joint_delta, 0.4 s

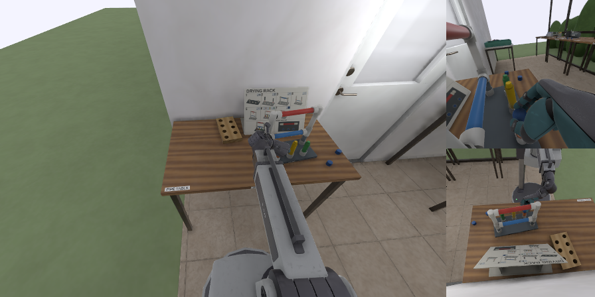R joints -10 86 52 -53 -76 141, 676 -61 120, 64 -20 -74, -31 -95 -1, 20, tips 16 29 122, 24 62 123, 5 67 123, -8 29 64, -17 31 56. Torso joints 561. Base. Camera 32 181 776, 67 8 -74, 12 -99 0

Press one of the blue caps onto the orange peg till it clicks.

R501483502497511513485t503534484i497483495m500481491r500500499l501500501 B500500500
